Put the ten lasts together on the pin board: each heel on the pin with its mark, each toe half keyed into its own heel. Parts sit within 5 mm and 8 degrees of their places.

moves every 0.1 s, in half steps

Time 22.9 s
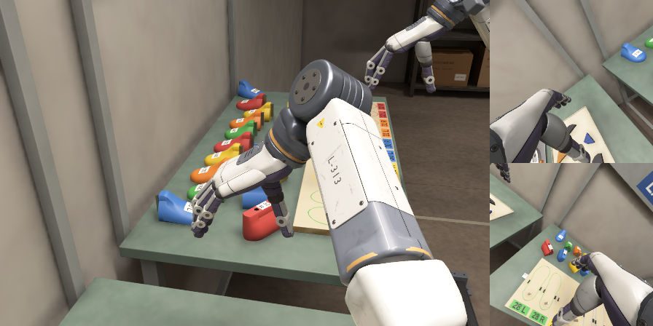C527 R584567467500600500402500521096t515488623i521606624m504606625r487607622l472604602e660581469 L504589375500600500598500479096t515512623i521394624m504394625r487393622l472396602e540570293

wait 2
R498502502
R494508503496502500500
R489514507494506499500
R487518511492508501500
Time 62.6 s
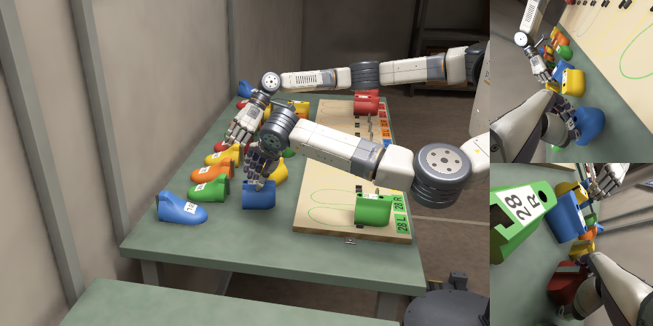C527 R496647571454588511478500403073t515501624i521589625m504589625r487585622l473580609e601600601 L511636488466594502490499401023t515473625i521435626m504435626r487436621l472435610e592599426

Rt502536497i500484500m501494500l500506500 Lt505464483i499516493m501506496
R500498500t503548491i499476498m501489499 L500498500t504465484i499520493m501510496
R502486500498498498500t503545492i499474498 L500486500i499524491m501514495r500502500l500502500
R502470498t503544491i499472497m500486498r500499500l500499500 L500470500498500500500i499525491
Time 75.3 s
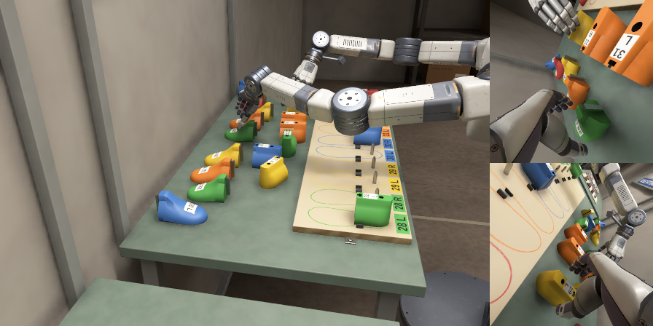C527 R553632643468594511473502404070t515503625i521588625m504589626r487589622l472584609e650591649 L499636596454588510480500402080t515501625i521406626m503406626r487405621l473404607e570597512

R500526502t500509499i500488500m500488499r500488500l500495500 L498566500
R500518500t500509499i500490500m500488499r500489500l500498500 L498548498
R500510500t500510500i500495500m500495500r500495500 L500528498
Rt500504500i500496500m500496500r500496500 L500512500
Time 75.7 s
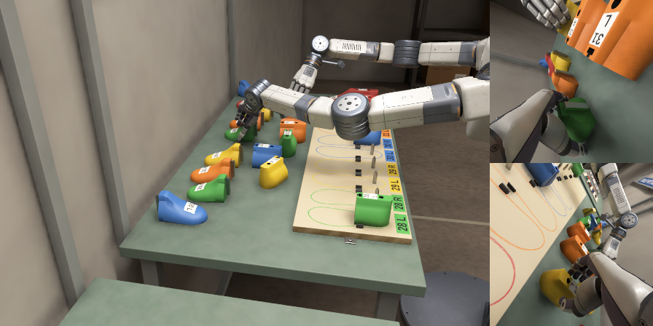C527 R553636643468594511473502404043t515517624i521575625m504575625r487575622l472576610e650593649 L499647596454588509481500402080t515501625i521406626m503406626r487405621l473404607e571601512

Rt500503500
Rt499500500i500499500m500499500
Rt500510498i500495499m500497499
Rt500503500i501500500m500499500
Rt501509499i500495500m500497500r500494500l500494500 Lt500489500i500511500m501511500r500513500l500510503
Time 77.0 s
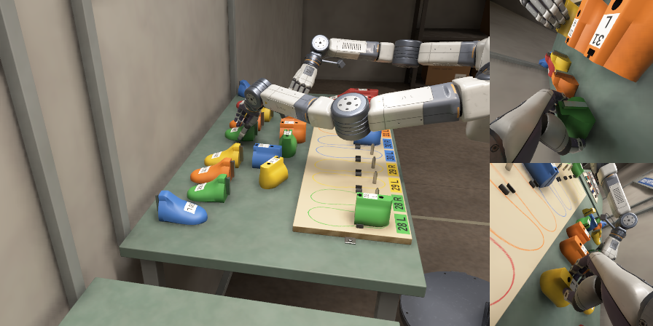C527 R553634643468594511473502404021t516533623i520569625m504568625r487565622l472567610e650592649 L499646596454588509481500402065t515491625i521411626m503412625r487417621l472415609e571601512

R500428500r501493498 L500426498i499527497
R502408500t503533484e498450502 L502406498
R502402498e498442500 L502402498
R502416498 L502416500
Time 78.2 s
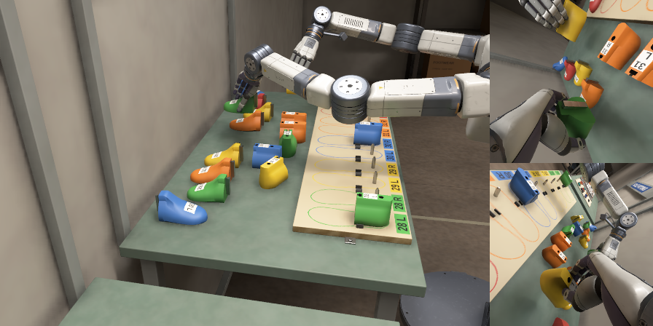C527 R553610643468594511473502404020t517532623i519568625m504567625r488561621l472564610e649579648 L499621596454588508481499402065t515491625i521411626m504412625r487418621l472417609e569589511

Lt501459490 B493518500
B490528500
R501494492502500500500 B487537500
B484545500
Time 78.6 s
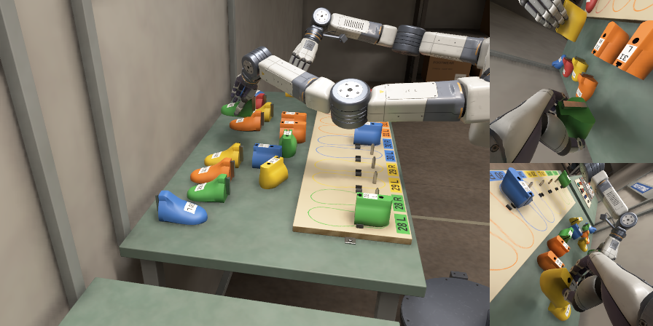C527 R550610632468594511473502404020t516532623i519568625m504567625r487561622l472564610e646579637 L496621585453588508481499402065t515491625i521411626m504412625r487418621l472417609e567589500

B482552500
B480557500
B478562500
B477564499
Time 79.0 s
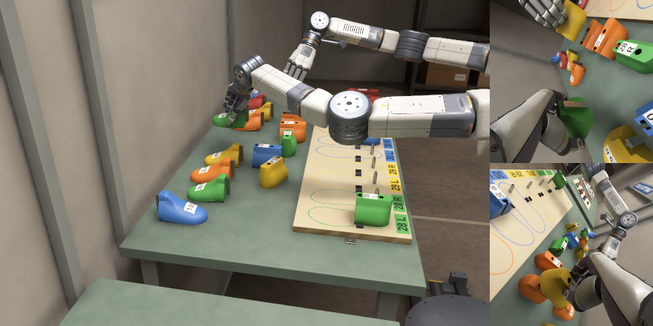C527 R545610607468594511473502404020t516532623i519568625m504567625r487561622l472564610e641579612 L491621561454588508481499402065t515491625i521411626m504412625r487418621l472417609e561589475

B476566499
B477565500
B477564500
Rt499533484m501488495 B478561500
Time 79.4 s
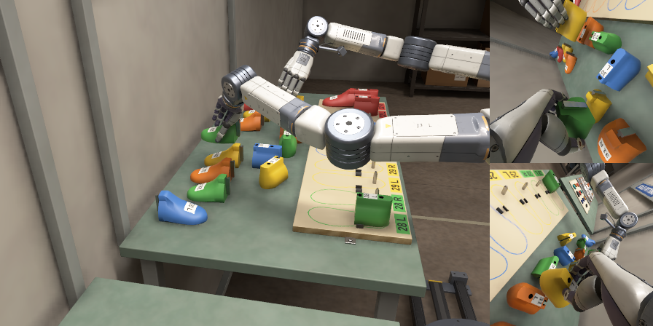C527 R539610578468594511473502404020t516532623i519568625m504567625r487561622l472564610e635579583 L485621531454588508481499402065t514491625i521411626m504412625r487418621l472417609e555589447

B480558500
B481552500
B484544500
B487536500
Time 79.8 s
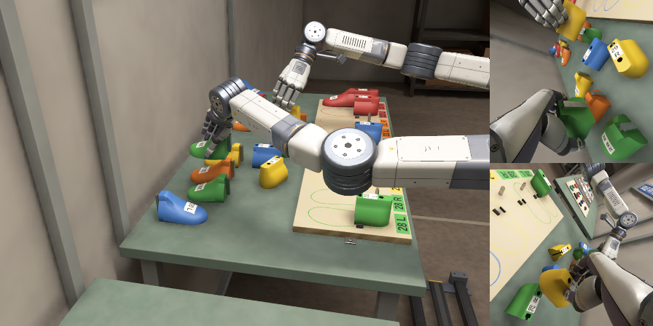C527 R533609554468594511473503404021t514532623i519567625m504567625r487562622l472564610e630579560 L479621508454588509481500402065t514491625i521411626m504412625r487418621l472417609e550590423

Ri501475491r500495498 B490528500
B493519500
B497509500
hold
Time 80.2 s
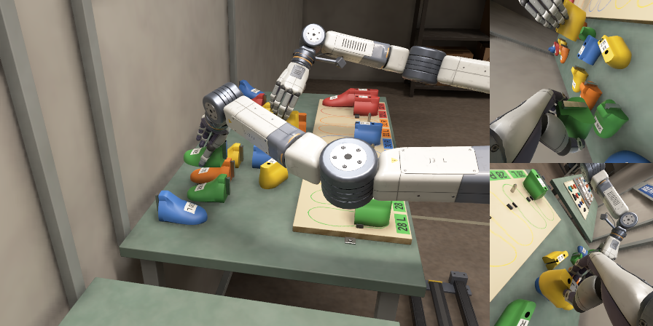C527 R531610545468594511473503404021t514531623i521567625m504567625r487563622l472564610e628579551 L477621498454588509481500402065t514491625i521411626m504412625r487418621l472417609e548590414

Rt502534484i500477491
hold
hold
Rt503534484i498479492
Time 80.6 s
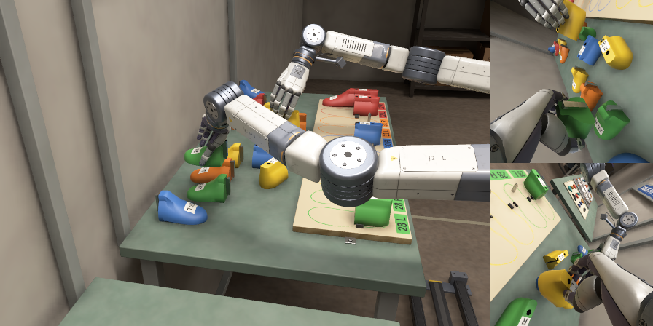C527 R532610546468594511473502404021t513531623i523566625m505567625r487563622l472564610e628579551 L478621500454588508481499402065t514491625i521411626m504412625r487418621l472417609e548589415

hold
hold
hold
hold
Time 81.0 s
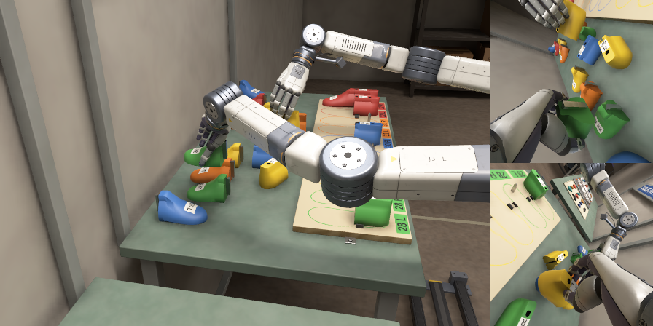C527 R532610546468594511473502404021t514531623i523566625m505567625r487563622l472564610e628579551 L478621499454588508481499402065t514491625i521411626m504412625r487418621l472417609e548589414

hold
R509498493 L515498494
R520498486t504535484i497478492 L532498485
R535496476500498500500 L555498474
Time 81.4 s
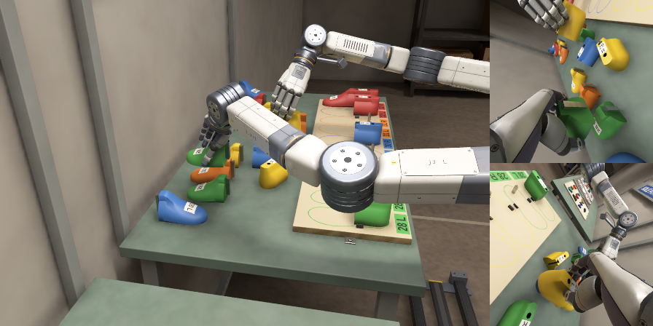C527 R533610545468594511473502404021t514531623i523566625m505567625r487563622l472564610e630580553 L480621498453588508481499402065t514491625i521411626m504411625r487418621l472417609e547591410

R548496465500496500500 L576498464
R561496454500496500500 L593498456
R572498447500496500500e563514547 L600498452
R574496446500494500500e562510541 L604498453500502498500
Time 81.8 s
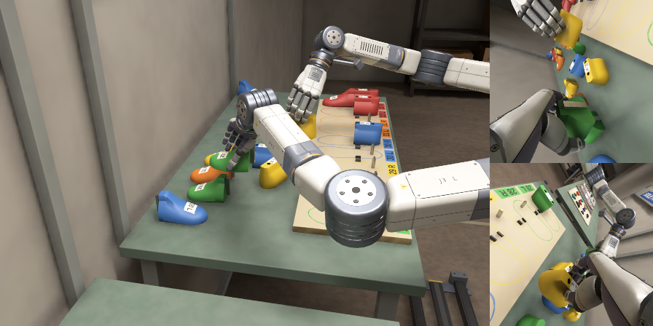C527 R545610536468594511475503403021t514531623i521567625m505567625r486563622l472564610e641583562 L498621490453588509481499402065t514491625i521411626m504411625r487418621l472417609e547595392

R574498446498494500500e559512534 L601498455
R574500444498494500500t505535484e555512530 L602500453
R572500445e550508525 L600498452e513498431
R572496445500496500500e546502521 L600498452e515494435
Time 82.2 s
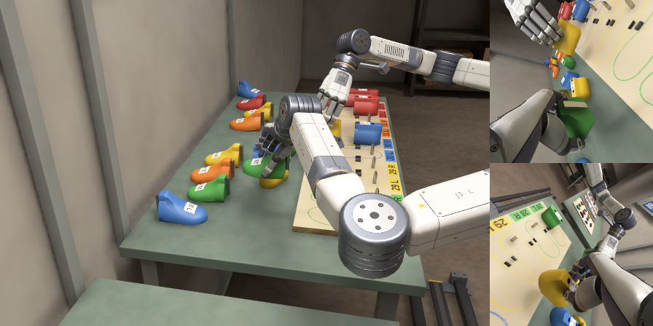C527 R560610525467594509479502402021t515531623i521567625m505567625r487562621l472564610e652585569 L519621481453588509480500402065t514491625i521411626m504411625r487418621l472417609e550596376

R572498445500494500500e542502519 L602498453e516494441
R574502446498494500500e540504518 L601500455500502498500e518498446
R572506445498494500500e539504514 L601500455e517496450
R572512447 L597504454e517494452
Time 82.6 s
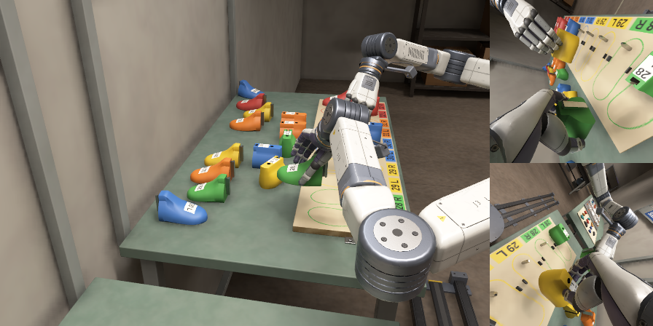C527 R575610514466594508483502402021t515531623i521567625m505567625r487562621l472564610e661586573 L540621472454588510479500402065t514491625i521411626m504411625r487418621l472417609e554595365

R568520451500496498500 L591510457500500500500
R552534461 L570524469t503460490
R531542475 L540532482
R513542489 L515528494
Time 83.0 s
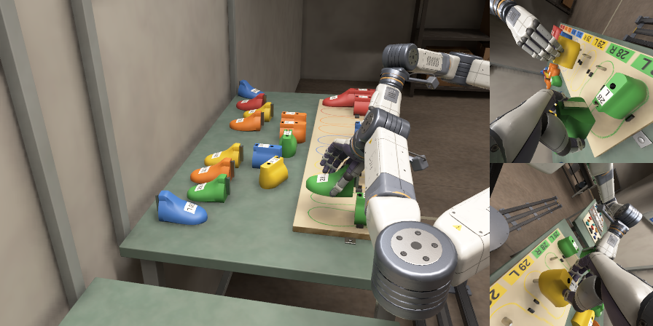C527 R586617506467594508484503401021t515531623i521567625m505567625r487562621l472564610e666589574 L555625466453588510479500402065t515491625i521411626m504412625r487418621l472417609e557596358

R504530498 L502516498
R500514500 L500504500
hold
hold
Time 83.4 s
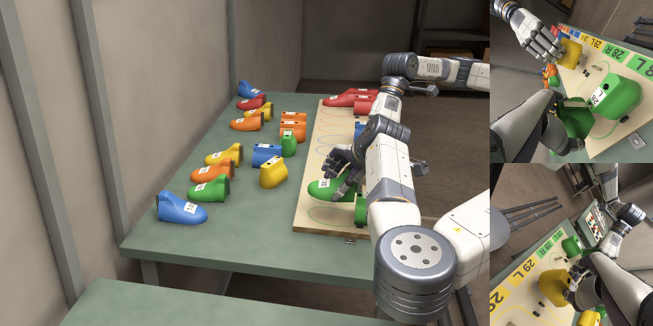C527 R587621506467594508484502401021t515531623i521567625m505567625r487562621l472564610e667591575 L555627466454588510479500402065t515491625i521411626m504412625r487418621l472417609e557596358

hold
R502506502497500508500 L506502499500502500500
R504514504493502513500 L510504497500506500500
R506524505495502512500 L510506497
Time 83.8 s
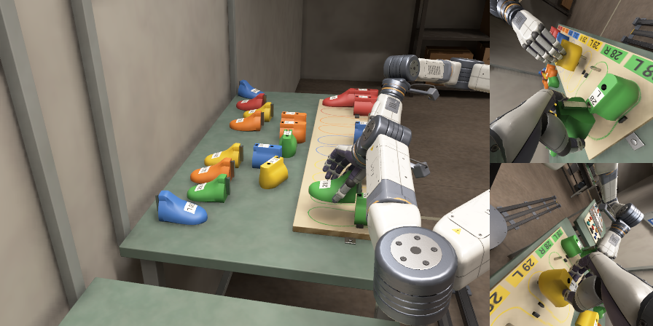C527 R587622507463593506484499401021t515531623i521567625m504567625r487562621l472564610e670593575 L556628465454588511477500403065t515491624i521411626m504412625r487418621l472417609e558597357

R504530500 L504506498
R500536500 L500508500
R498536500 L500510500
R500526500 L502510500
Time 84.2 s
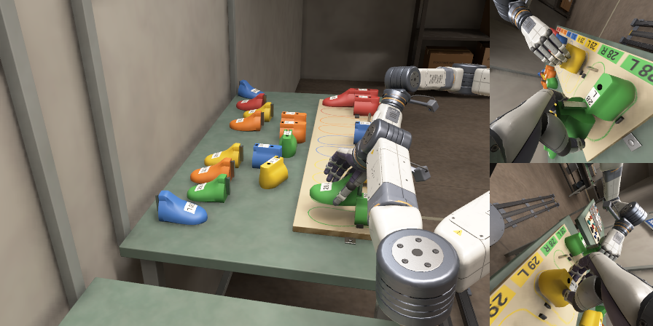C527 R587629507461592505483498401021t515531623i521567625m504567625r487562621l472564610e673597575 L556630465454588511476500403065t515491624i521411626m504412625r487418621l472417609e558597357

R502516498 L502508500
R502506500
L500502498
hold
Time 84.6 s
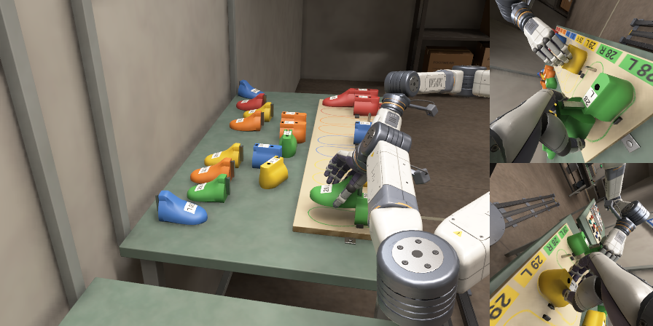C527 R587631507461592505483498401021t515531623i521567625m504567625r487562621l472564610e673598575 L556631465454588511476500403065t515491624i521411626m504412625r487418621l472417609e558598357

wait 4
R500500500
hold
hold
L500516500
L502532500502498500500
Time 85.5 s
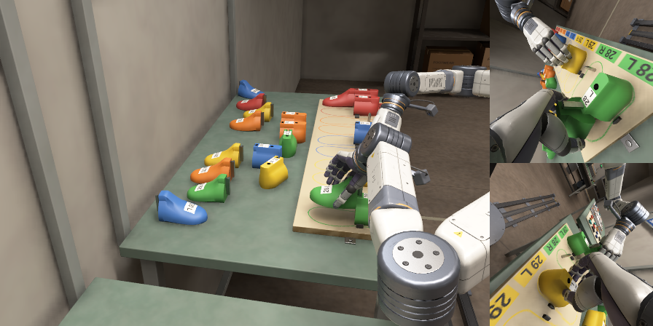C527 R587631507461592505483498401021t515531623i521567625m504567625r487562621l472564610e673598575 L556632465454588511476500403065t515491624i521411626m504412625r487418621l472417609e558598356

L502546500
L500544498500498500500
L500534498
L500520500
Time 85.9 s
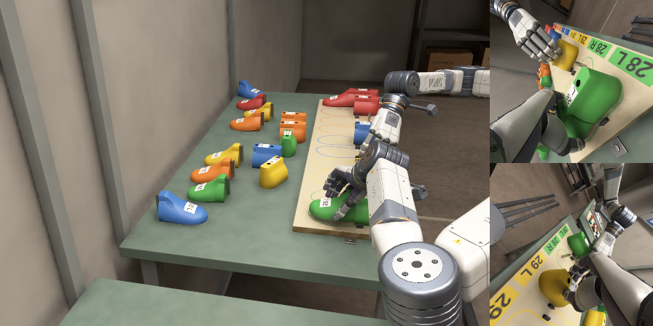C527 R587631507461592505483498401021t515531623i521567625m504567625r487562621l472564610e673598575 L557641465454588511478500403065t515491624i521411626m504412625r487418621l472417609e560602356

L502508500
hold
hold
Rt503527489i499482494m500490496r501497499 L500498500t502469495i499520499m501513499
R500498500t501509498i500494499m500497499r500499500 L500494500t501489500i500507500m500504500
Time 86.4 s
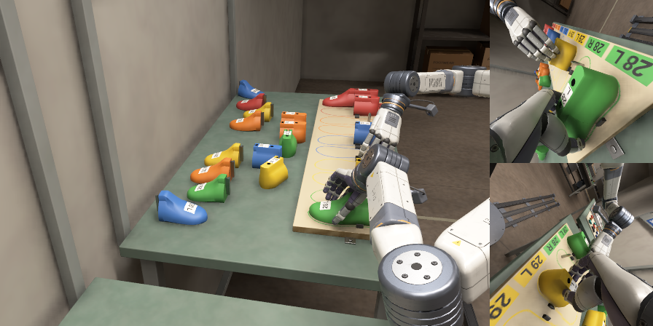C527 R587631507461592505483498401021t515531623i521567625m504567625r487562621l472564610e673598575 L557642465454588511478500403065t515491625i521411626m504411626r487418621l472417609e560602356

R500490500t500499500i500501500m500501500r500501500l500501500 L500480500t500501500i500499500m500499500r500499500l500499500
R500478500t500497500i500503500m500503500r500504500l500504500e496484502 L500462500t500503500i500497500m500497500r500496500l500497500
R502464500t500496500i500505500m500505500r500506500l500506500e498478504 L500438500t499504499i500495500m500495500r500494500
R502456500t500482500i500516499m500516499r500517500l498519500e498478504 L502424498t500513499i500490500m500490500r500487500l501490498
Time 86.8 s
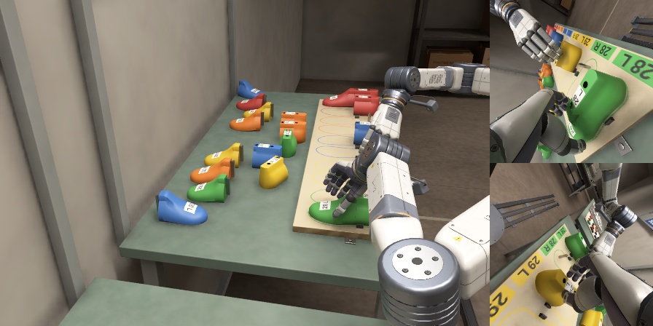C527 R587629507461592505483498401026t515528623i521570626m504569625r487564621l472566610e673595575 L556637465454588511478500403070t515494625i521409626m504410626r487416621l472414609e559600356

R500458500t500479501i500517500m500516500r500521500l499519500e494484501 L502422500t500510500i500494500m500495500
R500466500i500512500l501514500e496486502 L500432500t500505500i500500499
R500474500t500493500i500504500r501508500e498490502 L498448500i500503500l500497499
R500482500r501503500l501503499e500492502 L500466500t500498500m500501500
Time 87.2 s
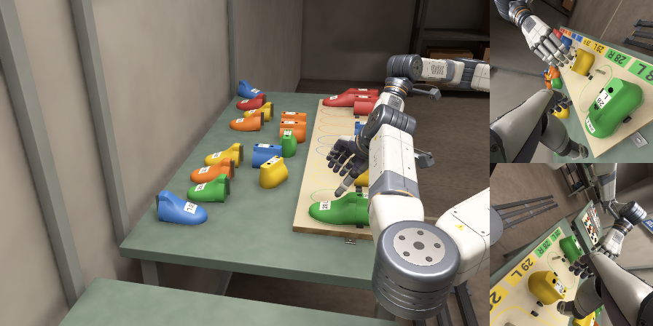C527 R587620507461592505483498401064t515508624i521587626m504586625r487586621l472587610e672592575 L557621465454588511478501403085t515504624i521404625m504403626r487404621l473405607e557594358

Re496492500 L500484500
Rl500503499
hold
hold
